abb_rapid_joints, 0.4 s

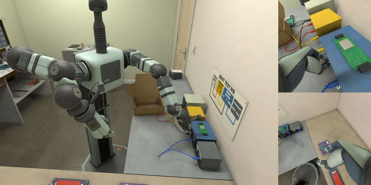R joints 150 49 31 87 54 -52 -18, 480 -301 385, -36 65 -67, 81 -13 -57, 13, tips 12 22 104, 12 59 105, 5 36 62, -8 34 56. L joints 94 -11 8 58 46 -33 134, 578 238 52, 52 14 -84, 68 -66 32, 0, tips 7 -35 102, 13 -52 105, 6 -38 53, -9 -37 47. Torso joints 807. Base. Camera 866 -567 788, -59 64 -49, 73 68 1
T_ROB_R: MoveAbsJ [149.7,49.4,30.6,86.5,53.5,-51.6,-17.8], vmax, fine, tool0;
T_ROB_R: g_MoveTo 13.3;
T_ROB_R: Set_thumb [11.9,21.6,104.1];
T_ROB_R: Set_index [12.4,58.7,104.8];
T_ROB_R: Set_middle [4.9,36.4,62.0];
T_ROB_R: Set_ring [-8.2,33.8,55.5];
T_ROB_L: MoveAbsJ [94.1,-10.7,8.0,57.6,45.9,-33.3,133.6], vmax, fine, tool0;
T_ROB_L: g_MoveTo 0.0;
T_ROB_L: Set_thumb [6.9,-35.3,101.5];
T_ROB_L: Set_index [12.8,-52.3,105.1];
T_ROB_L: Set_middle [5.9,-37.9,53.0];
T_ROB_L: Set_ring [-8.6,-36.7,46.6];
Set_torso [806.7];
Set_base [0.0,0.0,0.0];

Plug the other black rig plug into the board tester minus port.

T_ROB_R: MoveAbsJ [148.7,48.7,30.8,85.6,53.1,-52.0,-17.6], vmax, fine, tool0;
T_ROB_L: MoveAbsJ [91.7,-11.1,5.8,52.3,45.3,-35.5,131.9], vmax, fine, tool0;
T_ROB_L: Set_thumb [16.0,-57.2,90.1];
T_ROB_L: Set_index [19.0,-23.1,90.5];
T_ROB_L: Set_middle [5.9,-37.9,52.9];
T_ROB_L: Set_ring [-8.6,-36.7,46.5];
Set_base [-0.1,-0.1,0.0];
